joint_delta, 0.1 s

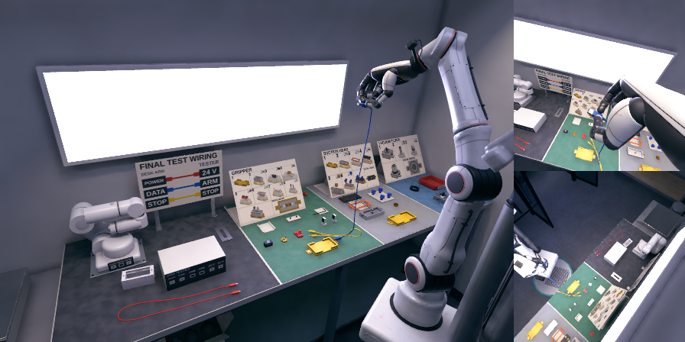R joints 44 -12 53 -9 119 -33, 411 -103 699, 29 34 -90, 88 -47 11, 0, tips 26 51 155, 26 80 157, 9 64 89, -15 62 79, -31 59 72. Torso joints 483. Base. Camera 27 937 921, 59 -69 -42, -76 -65 2

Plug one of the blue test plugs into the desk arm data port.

R502499502505498500500t502517491i503485492m500500500r500500500l501499501
